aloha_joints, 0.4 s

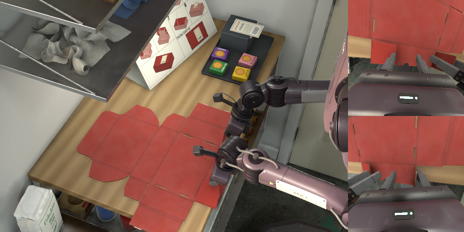R joints -20 -5 -10 103 -15 -67 22, 378 -64 864, 23 27 -94, 2 -96 -27, 56. L joints -20 -1 -16 103 -10 -67 26, 375 53 867, 24 -24 -94, 2 -97 26, 56. Torso joints 903. Base. Camera 207 916 2135, 22 -62 -76, -94 -33 0
[-0.348, -0.026, -0.276, 1.805, -0.172, -1.169, 0.453, 0.51, -0.354, -0.087, -0.180, 1.793, -0.254, -1.177, 0.385, 0.51, 0.903, 0.000, 0.000, 0.000]

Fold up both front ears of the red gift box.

[-0.338, -0.132, -0.150, 1.721, -0.322, -1.142, 0.442, 0.51, -0.329, -0.147, -0.096, 1.717, -0.391, -1.168, 0.416, 0.51, 0.905, 0.001, 0.000, 0.000]
